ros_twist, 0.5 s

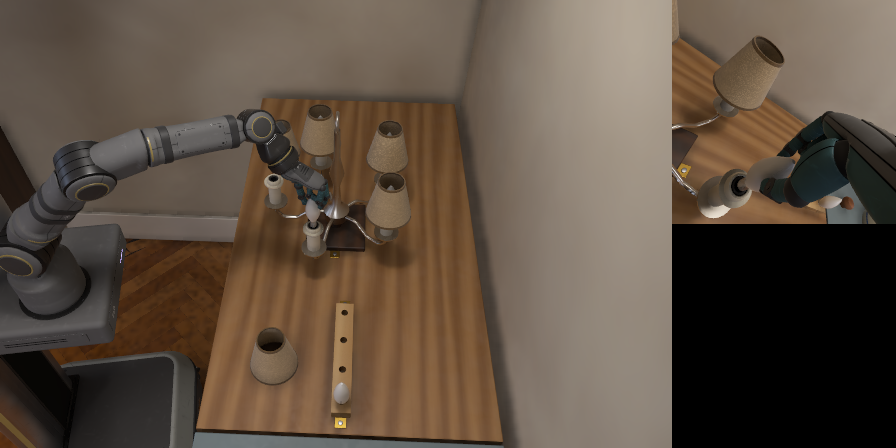R 630 48 251, 1 2 -100, 87 -49 0, 13, tips 12 22 105, 12 57 105, 5 38 53. Base. Camera 563 -802 1165, 9 65 -76, 99 -13 1

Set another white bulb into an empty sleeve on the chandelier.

twist: {linear: {x: -0.001, y: 0.001, z: -0.025}, angular: {x: 0.00, y: 0.00, z: 0.00}}
gripper: {position: 0.000}
thumb: {thumb_x: 0.000, thumb_y: 0.000, thumb_z: 0.000}
index: {index_x: 0.000, index_y: 0.000, index_z: 0.000}
middle: {middle_x: 0.000, middle_y: 0.000, middle_z: 0.000}
cmd_vel: {linear: {x: 0.000, y: 0.000}, angular: {z: 0.000}}
